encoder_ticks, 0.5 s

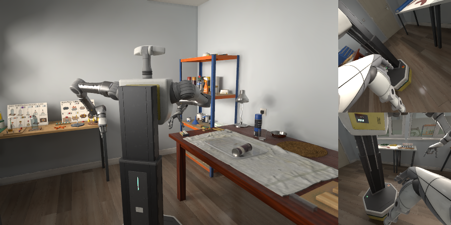R joints 67 29 -67 74 122 -101 -58, 518 -84 191, -47 -33 -82, -62 79 5, 104, tips 9 -10 133, 25 112 135, 6 113 135, -11 113 131. L joints 47 93 -93 86 -56 76 23, 332 543 133, 0 0 -100, 81 58 0, 74, tips 9 10 133, 17 -112 134, 7 -47 80, -11 -44 71. Torso joints 792. Base. Camera -1235 -474 660, 95 25 -19, 25 -97 -2
2813,2379,1286,2891,3436,895,1389,104,9,-10,133,25,112,135,6,113,135,-11,113,131,2585,3101,989,3028,1413,2913,2306,74,9,10,133,17,-112,134,7,-47,80,-11,-44,71,792,0,0,2048

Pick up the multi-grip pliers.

2812,2380,1286,2890,3436,895,1388,104,9,-10,133,25,112,135,7,113,135,-11,113,131,2586,3101,989,3029,1412,2914,2308,73,9,10,133,17,-113,135,7,-47,80,-11,-44,71,792,101,24,1886
